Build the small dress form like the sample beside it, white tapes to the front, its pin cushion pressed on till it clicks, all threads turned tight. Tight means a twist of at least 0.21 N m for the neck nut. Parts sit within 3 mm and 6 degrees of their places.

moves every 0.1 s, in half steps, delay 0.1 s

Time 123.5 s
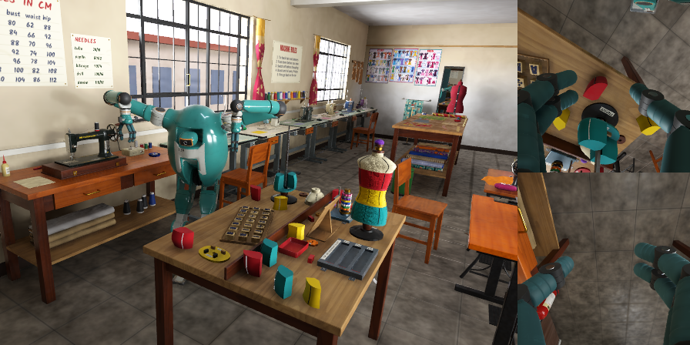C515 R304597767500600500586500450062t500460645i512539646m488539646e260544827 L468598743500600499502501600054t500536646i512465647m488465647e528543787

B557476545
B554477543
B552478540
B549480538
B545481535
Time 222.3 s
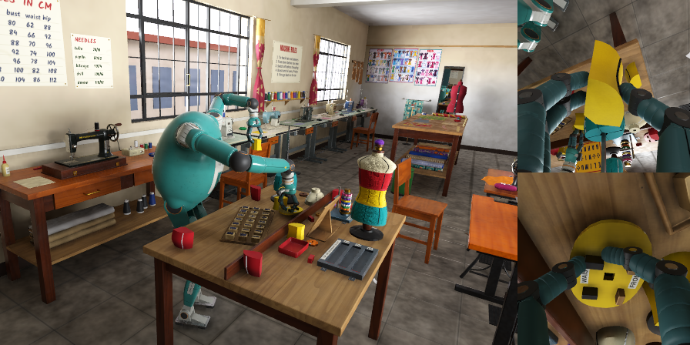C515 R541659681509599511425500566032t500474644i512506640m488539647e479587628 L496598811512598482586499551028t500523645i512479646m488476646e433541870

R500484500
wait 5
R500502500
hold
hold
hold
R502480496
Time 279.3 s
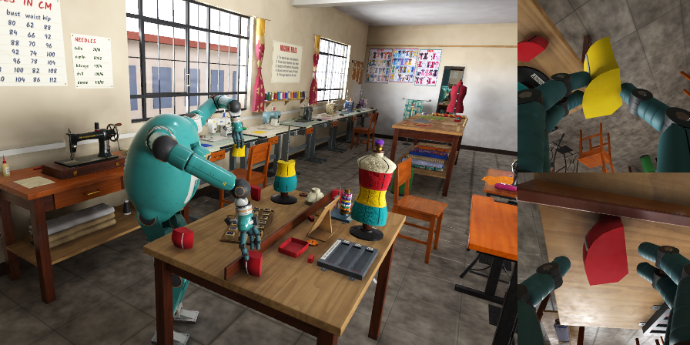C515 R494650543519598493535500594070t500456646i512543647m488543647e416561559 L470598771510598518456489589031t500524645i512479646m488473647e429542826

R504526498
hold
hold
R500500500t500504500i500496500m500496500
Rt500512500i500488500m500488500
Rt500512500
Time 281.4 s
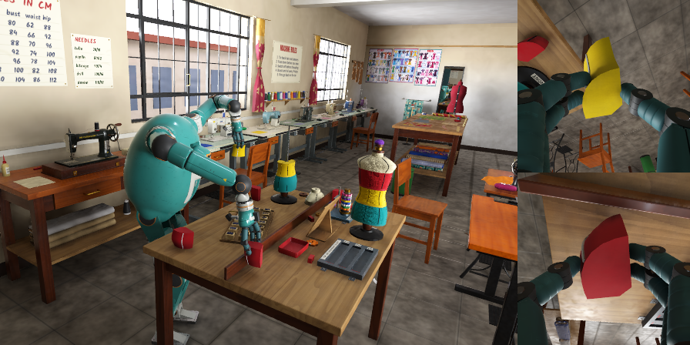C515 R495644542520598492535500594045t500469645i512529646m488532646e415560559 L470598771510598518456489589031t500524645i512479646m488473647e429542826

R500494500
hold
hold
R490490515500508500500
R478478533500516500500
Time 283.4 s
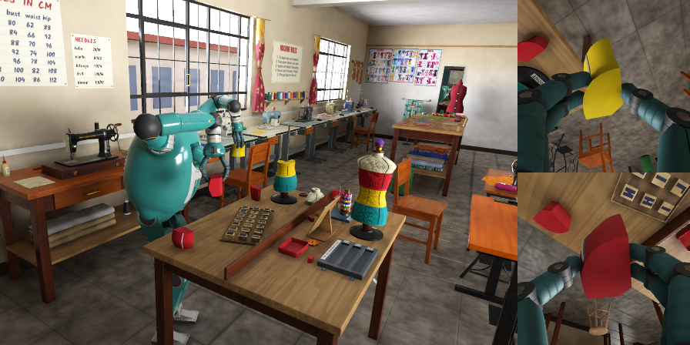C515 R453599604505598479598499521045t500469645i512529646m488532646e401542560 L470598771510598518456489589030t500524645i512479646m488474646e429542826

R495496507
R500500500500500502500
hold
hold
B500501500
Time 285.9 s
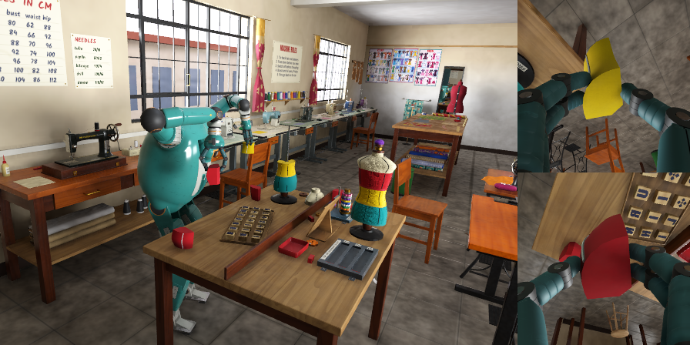C515 R450598634501598479600500507045t500469645i512529646m488532646e396542592 L485598795512598516465489593030t500524645i512479646m488474646e449542853

B502531486
B502532486
B502533486
B502535485
B502536484
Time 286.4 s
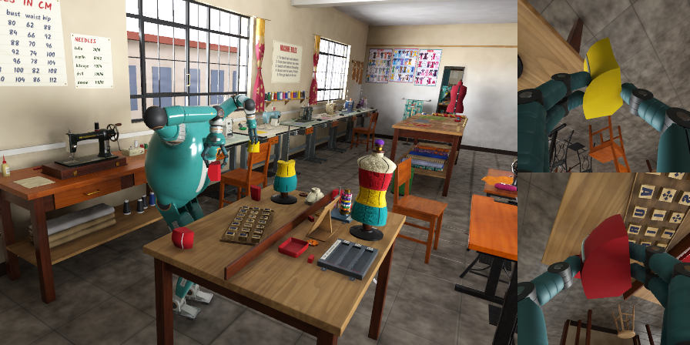C515 R450598648500598479600500501045t500469645i512529646m488532646e394542608 L493598807513598516470489595030t500524645i512479646m488474646e460542867

B503536484
B503537484
B503538484
B503538484
B503538483
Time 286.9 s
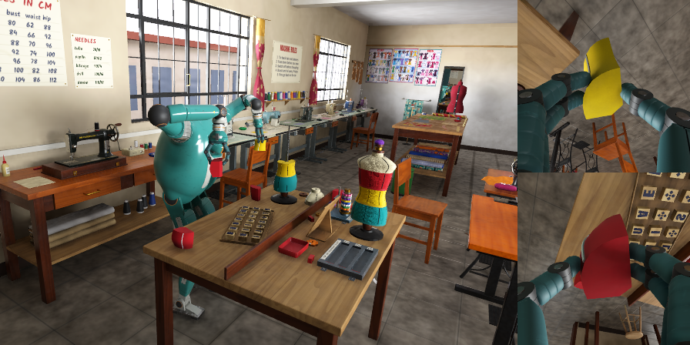C515 R451598664499598479600500495045t500469645i512529646m488532646e393542628 L504598820514598515476489596030t500524645i512479646m488474646e474542882

B502539483
B502540483
B503540483
B503541482
B503541482
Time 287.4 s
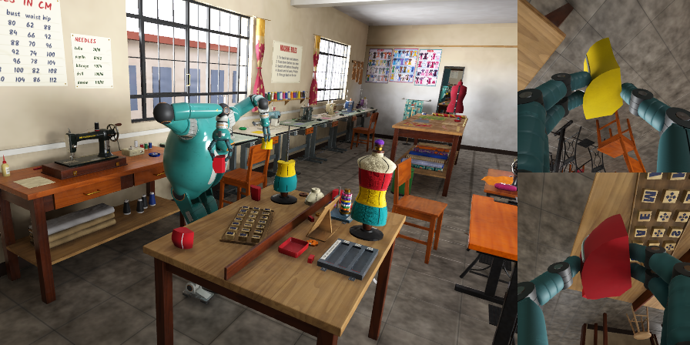C515 R453598682498598479599500489045t500469645i512529646m488532646e393542649 L516598834515598514482489598030t500524645i512479646m488474646e490542897

B503541482
B503541482
B503541482
B503541483
B503541483
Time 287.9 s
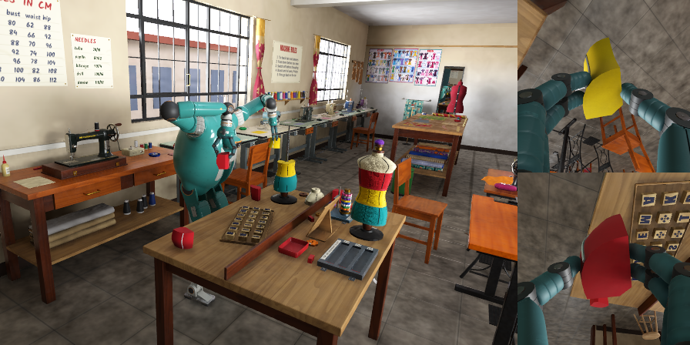C515 R456598699496598480598500482045t500469645i512529646m488532646e394542671 L530598847515598513489489599030t500524645i512479646m488474646e509542912

B503541482
B503541482
B503540482
B503540483
B503540483
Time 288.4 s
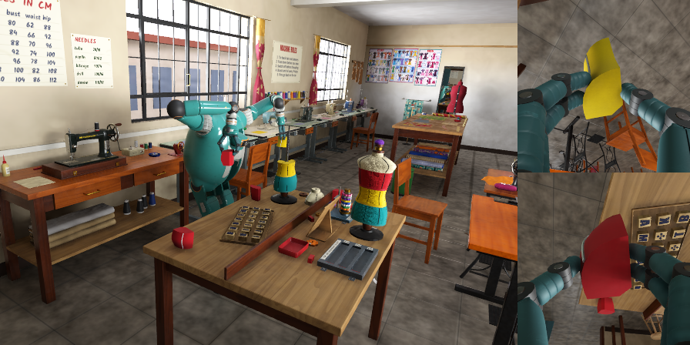C515 R461598717495598480597500475045t500469645i512529646m488532646e397542692 L544598859516598512495489599030t500524645i512479646m488474646e527542925

B503539483
B503539483
B502538483
B502537484
B503536484
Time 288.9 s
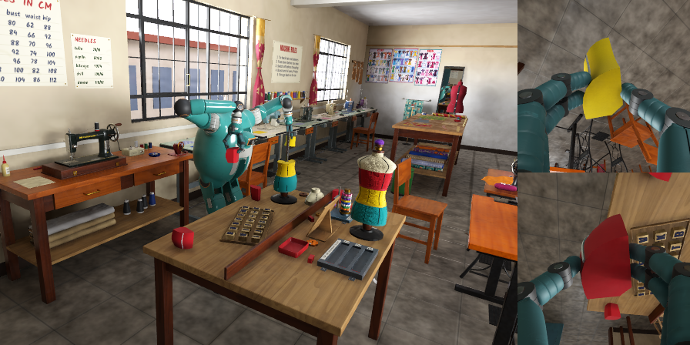C515 R466598733493598480595500469045t500469645i512529646m488532646e401542713 L558598870517598511502489599030t500524645i512479646m488474646e546542937

B503535485
B502535485
B502534485
B502533485
B502532486
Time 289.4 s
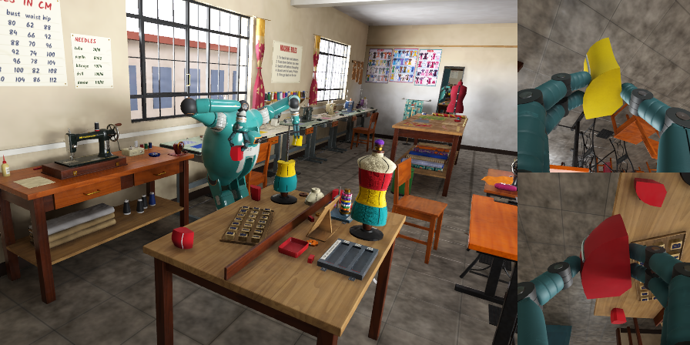C515 R472598747492598481593500464045t500469645i512529646m488532646e405542731 L572598878518598510507489599030t500524645i512479646m488474646e564542946

B502531487
B502530488
B502528488
B502527488
B502526488
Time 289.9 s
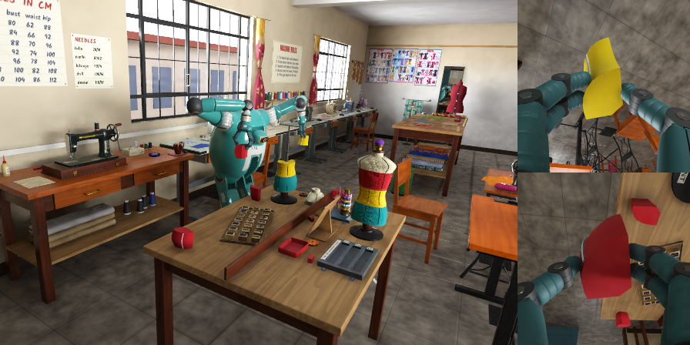C515 R477598759491598481591500459045t500469645i512529646m488532646e410542747 L584598885518598509512489599030t500524645i512479646m488474646e579542953

B502525489
B502524490
B501522491
B501520491
B501519491
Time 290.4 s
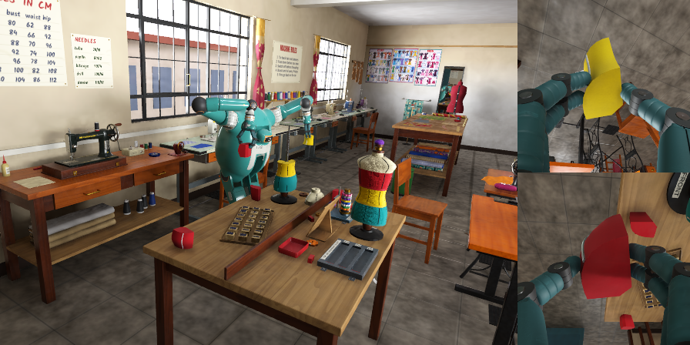C515 R483598768491598481590500456045t500469645i512529646m488532646e415542759 L594598890518598508516489598030t500524645i512479646m488474646e592542959

B501518492
B501516493
Ri500488497m500486498 B501515494
B501513495
B501511495
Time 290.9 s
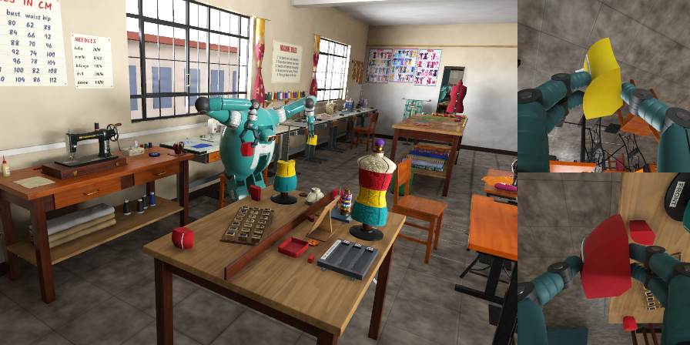C515 R486598774490598482588500453045t500469645i512529646m488532646e418542767 L600598893519598508519489598030t500524645i512479646m488474646e601542962

B501510495
B500509496
B500507498
B500504498
B500503498
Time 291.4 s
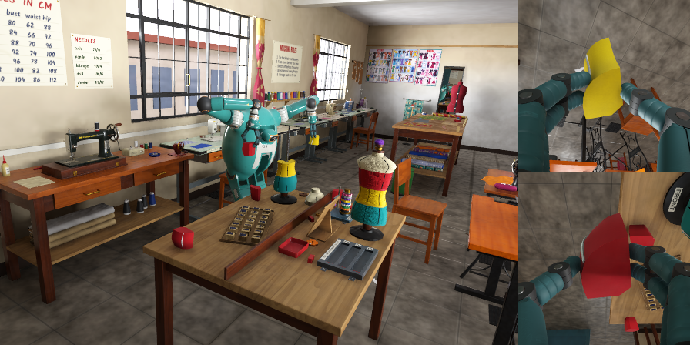C515 R488598778490598482588500452045t500469645i512529646m488532647e421542772 L604598895519598507520489597030t500524645i512479646m488474646e606542964

hold
hold
hold
B501502497
B502505490
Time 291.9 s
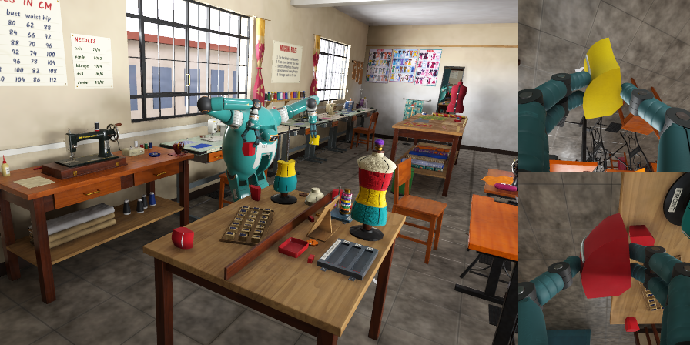C515 R488598778490598482588500452045t500469645i512529646m488532647e421542773 L604598895519598507520489597030t500524645i512479646m488474646e607542964

B505510480
B507514471
B510518463
B512522455
B514526448
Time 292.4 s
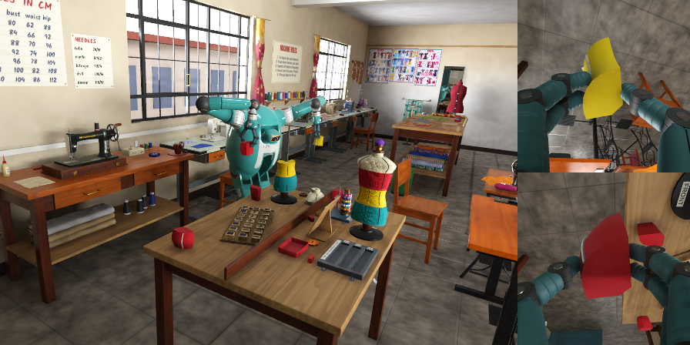C515 R484598781488598483582500443045t500469645i512529646m488532647e418542781 L612598886520598506530489595030t500524645i512479646m488474646e619542956

B515529441
B517531435
B519533431
B520535428
B520536425
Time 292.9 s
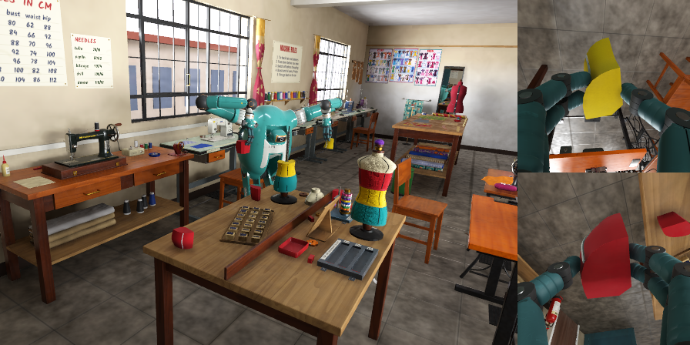C515 R478598791485598486567500425045t500469645i512529646m488532647e413542805 L627598863520598501552489585030t500524645i512479646m488474646e649542930

B520536425
B521536425
B521536425
B520534428
B518532431
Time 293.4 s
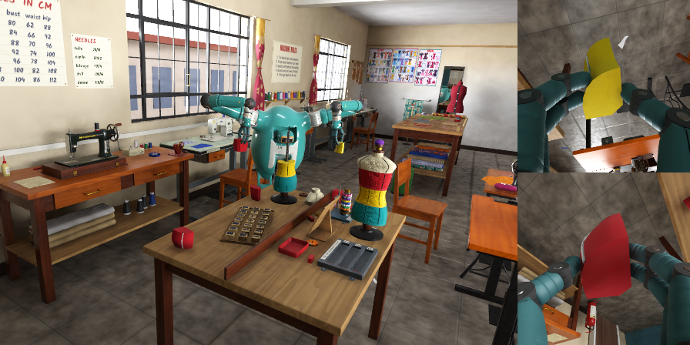C515 R474598804481598491543500410045t500469645i512529646m488532647e416542836 L637598830520598495573489567030t500524645i512479646m488474646e677542889

B517530437
B515528442
B513525448
B511522456
B510518464
